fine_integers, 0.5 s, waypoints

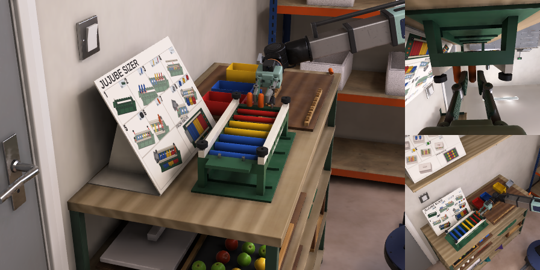R 614 -474 963, 94 27 -22, -28 96 0, 20. Base. Camera 1990 220 1526, -77 -50 -41, -54 84 -1
61441,-47426,96298,-2536,17799,2039,2000,0,0,0

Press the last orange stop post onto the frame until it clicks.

58736,-48134,99634,-2573,17864,1976,2000,16,5,0
